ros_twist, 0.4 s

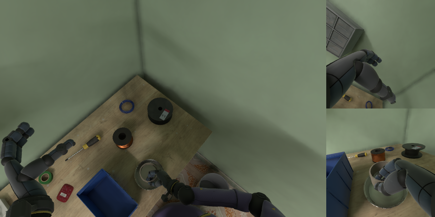R 379 191 86, -10 70 -71, 99 14 0, 0, tips 17 32 105, 26 47 106, 7 47 106. L 408 380 674, 91 -37 -19, -37 -93 6, 83, tips 17 11 104, 26 -92 107, 7 -92 107. Camera 270 166 1049, 45 -6 -89, -7 -100 3

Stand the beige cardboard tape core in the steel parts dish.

right_twist: {linear: {x: 0.001, y: 0.001, z: -0.059}, angular: {x: 0.00, y: 0.00, z: 0.00}}
right_gripper: {position: 0.000}
right_thumb: {thumb_x: 0.000, thumb_y: 0.000, thumb_z: 0.000}
right_index: {index_x: 0.000, index_y: 0.000, index_z: 0.000}
right_middle: {middle_x: 0.000, middle_y: 0.000, middle_z: 0.000}
left_twist: {linear: {x: 0.000, y: 0.000, z: 0.000}, angular: {x: 0.00, y: 0.00, z: 0.00}}
left_gripper: {position: 0.083}
left_thumb: {thumb_x: 0.000, thumb_y: 0.000, thumb_z: 0.000}
left_index: {index_x: 0.000, index_y: 0.000, index_z: 0.000}
left_middle: {middle_x: 0.000, middle_y: 0.000, middle_z: 0.000}
